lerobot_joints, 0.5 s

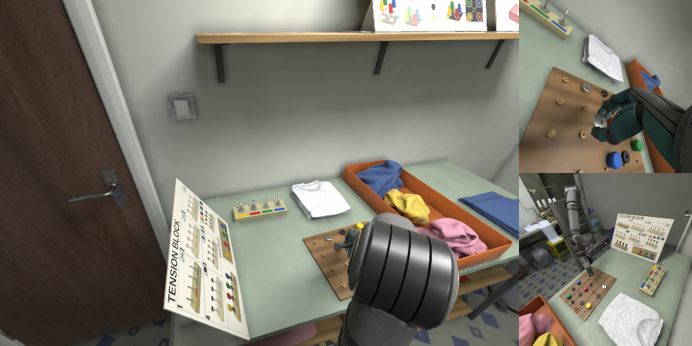R joints 31 9 -15 127 59 14 -70, 377 -269 879, 1 -1 -100, 86 -50 1, 21, tips 13 22 104, 20 55 105, 6 57 105. Torso joints 491. Base. Camera 25 135 1483, 80 -22 -56, -27 -96 0
{"j1.pos": 31.1, "j2.pos": 9.1, "j3.pos": -15.4, "j4.pos": 127.3, "j5.pos": 59.4, "j6.pos": 13.8, "j7.pos": -70.2, "grip.pos": 27, "thumb_x.pos": 12.9, "thumb_y.pos": 21.9, "thumb_z.pos": 103.9, "index_x.pos": 20.3, "index_y.pos": 55.1, "index_z.pos": 105.2, "middle_x.pos": 5.6, "middle_y.pos": 56.9, "middle_z.pos": 104.5, "t1.pos": 491.1, "forward.pos": 0.0, "left.pos": 0.0, "turn_left.pos": 0.0}

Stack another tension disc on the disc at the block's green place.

{"j1.pos": 14.8, "j2.pos": 15.9, "j3.pos": -19.9, "j4.pos": 108.3, "j5.pos": 30.5, "j6.pos": 22.3, "j7.pos": -34.5, "grip.pos": 9, "thumb_x.pos": 13.9, "thumb_y.pos": 30.3, "thumb_z.pos": 101.8, "index_x.pos": 18.9, "index_y.pos": 50.7, "index_z.pos": 103.8, "middle_x.pos": 5.4, "middle_y.pos": 53.0, "middle_z.pos": 103.4, "t1.pos": 491.1, "forward.pos": 0.0, "left.pos": 0.0, "turn_left.pos": 0.0}
